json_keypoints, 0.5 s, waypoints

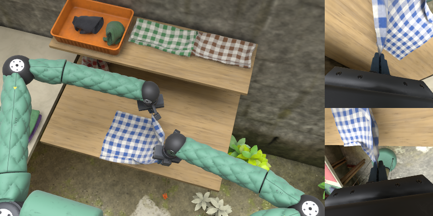R 494 -169 198, -5 28 -96, 18 -94 -28, 2. L 716 -61 197, 12 0 -99, -42 91 -5, 2. Base. Camera -19 -317 1705, 45 12 -89, 28 -96 1
{"right": {"points": [500.8, -202.0, 313.4, 492.4, -158.4, 201.3, 496.4, -179.3, 195.1]}, "left": {"points": [701.1, -61.6, 316.3, 711.1, -51.2, 196.7, 720.6, -71.5, 197.8]}, "base": [0.0, 0.0, 0.000]}

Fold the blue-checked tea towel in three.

{"right": {"points": [516.0, -174.3, 377.2, 503.8, -148.3, 260.0, 516.9, -169.8, 256.6]}, "left": {"points": [691.3, -5.8, 376.0, 698.5, 3.2, 256.1, 711.1, -13.4, 257.5]}}
